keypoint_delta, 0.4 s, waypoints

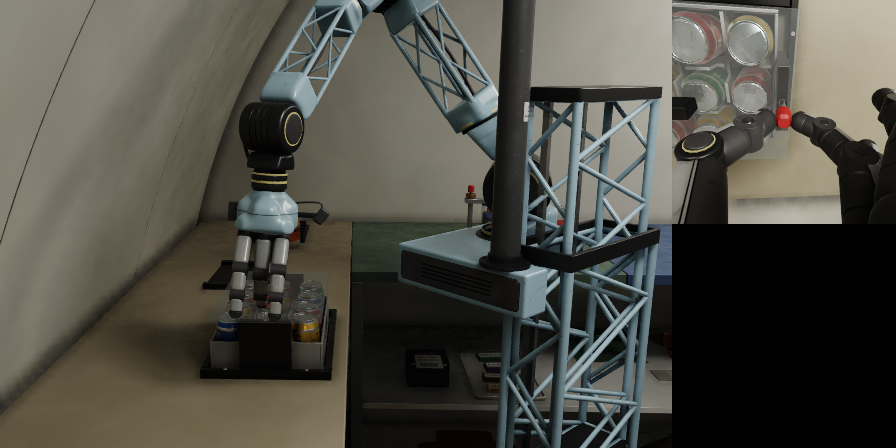R -122 364 1112, -6 100 -7, -3 -7 -100, 13, tips 0 -20 175, 30 94 176, 0 17 177, -30 95 176. Base. Camera 1362, 0 22 98, 100 0 0

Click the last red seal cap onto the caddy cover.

R502517494497499496498502522t500506498i500500500m500490496r500501500 B500500500
